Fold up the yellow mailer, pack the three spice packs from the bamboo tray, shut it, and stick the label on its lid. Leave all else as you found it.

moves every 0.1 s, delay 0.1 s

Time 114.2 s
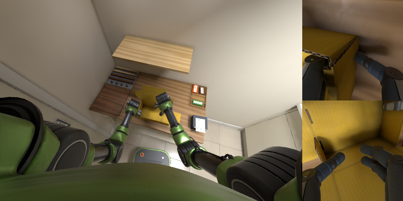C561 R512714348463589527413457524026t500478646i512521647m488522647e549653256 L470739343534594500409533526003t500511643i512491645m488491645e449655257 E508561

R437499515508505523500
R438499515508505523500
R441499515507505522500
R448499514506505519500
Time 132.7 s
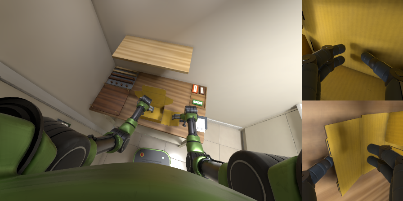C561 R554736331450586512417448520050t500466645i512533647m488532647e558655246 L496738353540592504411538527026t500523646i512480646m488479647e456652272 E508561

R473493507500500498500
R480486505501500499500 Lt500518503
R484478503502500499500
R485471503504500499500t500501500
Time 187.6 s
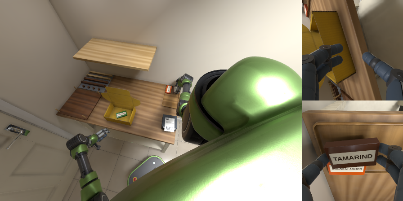C557 R561714426480598502489500401080t500451645i512548646m488548646e550639325 L413711310549561562453578460033t500526646i512475647m488475647e444656212 E463556

R481484483499480489500
R481487482499479488500
R480488481499479488500
R480488480499479488500
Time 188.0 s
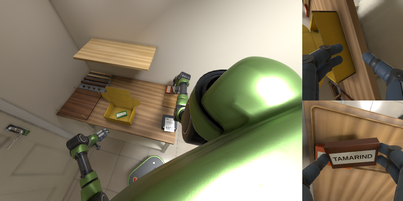C557 R555708419494600498515499401080t500451645i512548646m488548646e545645318 L413712310549561562453578460033t500526646i512475647m488475647e444656213 E463556

R480488480498479488500
R480488480498478488500
R480488480498478488500
R480488480499478488500
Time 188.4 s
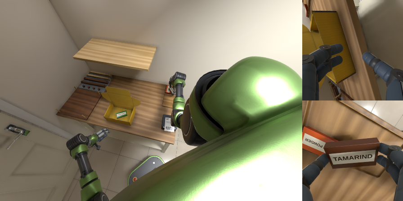C557 R549705414508600497536494407080t500451645i512548646m488548646e542647314 L413711311549561562453578460033t500526646i512475647m488475647e444656213 E463556

R480489479499479488500
R479488479499479488500
R479488479499479488500
R480488479499479488500
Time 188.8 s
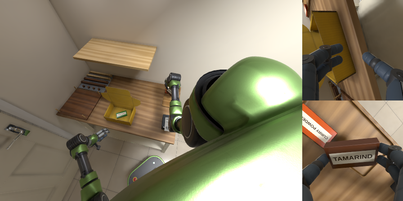C557 R542701406525597501559485421080t500451645i512548646m488548646e537651306 L413711311549561562453578460033t500526646i512475647m488475647e444656213 E463556

R480489479499479489500
R480489479498479488500
R480489479498479488500
R480488479499479488500
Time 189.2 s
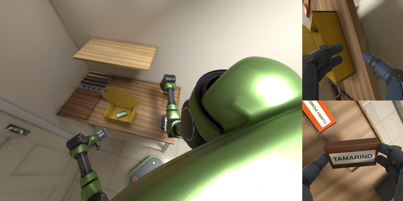C557 R536697401536593506573476436080t500451645i512548646m488548646e535652301 L413711311549561562453579460033t500526646i512475647m488475647e444656213 E463556

R480489478499479488500
R480489478499479488500
R480489478499479488500
R480489479499478488500
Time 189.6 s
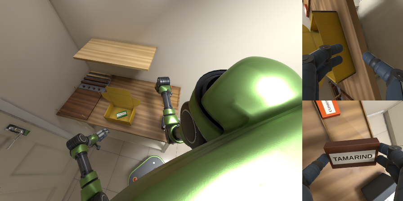C557 R530694394546587516582464456080t500451645i512548646m488548646e534654294 L413711311549561562453579460033t500526646i512475647m488475647e444656213 E463556

R480489479498478488500
R481490479498479488500
R481490479499479489500
R481490478499479489500
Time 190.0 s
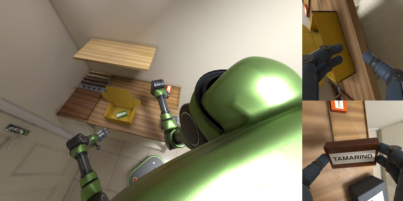C557 R523690387553580528585452478080t500451645i512548646m488548646e533655288 L413712311549561562453579460033t500526646i512475647m488475647e444656213 E463556

R480489478499479488500
R481490478499479488500
R481490479499479488500
R481491479498479488500
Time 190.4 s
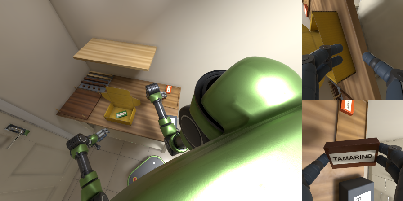C557 R517687380555573541580440500080t500451645i512548646m488548646e534656281 L413711311549561562453579460033t500526646i512475647m488475647e444656213 E463556

R481490480499479488500
R481491480498479488500
R481491480499478489500
R481491480499478488500
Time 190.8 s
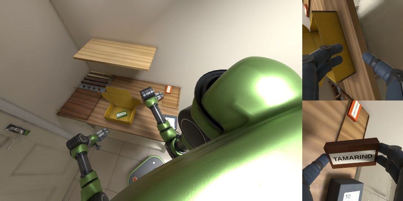C557 R510684374553566554568429520080t500451645i512548646m488548646e535657276 L413712311549561562453579460033t500526646i512475647m488475647e444656213 E463556

R482492480499479488500
R482492481499479488500
R482493481498479488500
R481493482498479489500
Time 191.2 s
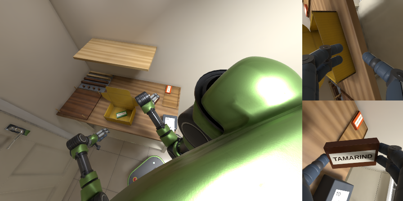C557 R503681368546559566550421536080t500451645i512548646m488548646e538657272 L413712311549561562453579460033t500526646i512475647m488475647e444656213 E463556

R481493482498479489500
R481494483499479489500
R481494484499478488500
R481495484499478488500
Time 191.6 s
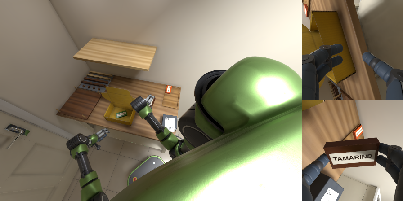C557 R497679362536555575529417547080t500451645i512548646m488548646e540657270 L413712311549561562453579460033t500526646i512475647m488475647e444656213 E463556

R481496485498478488500
R481497486498479488500
R480498488498479488500
R481499489498480489500
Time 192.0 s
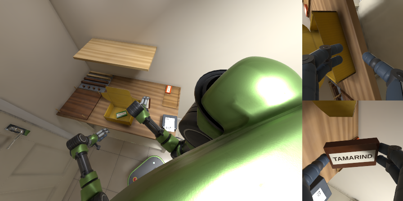C557 R490677358523552582503415553080t500451645i512548646m488548646e542656269 L413712311549561562453579460033t500526646i512475647m488475647e444656213 E463556

R487499492498486492500
hold
hold
hold
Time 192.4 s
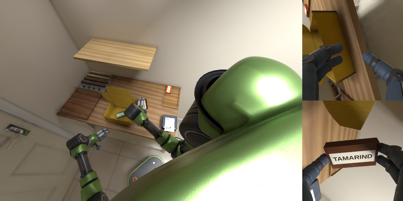C557 R485677355515552584487417554080t500451645i512548646m488548646e543656269 L413712311549561562453579460033t500526646i512475647m488475647e444656213 E463556

hold
hold
hold
R501500500
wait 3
R494500496500493496500
R487501494499486492500
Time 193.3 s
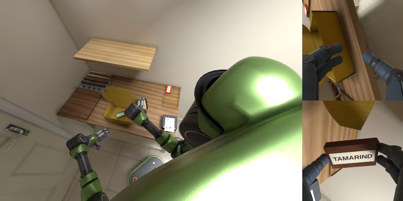C557 R485678355515552584487417554080t500451645i512548646m488548646e542656269 L413712311549561562453579460033t500526646i512475647m488475647e444656213 E463556

R481503493498480489500
R479504494497479488500
R478505495497479488500
R478507497497479487500
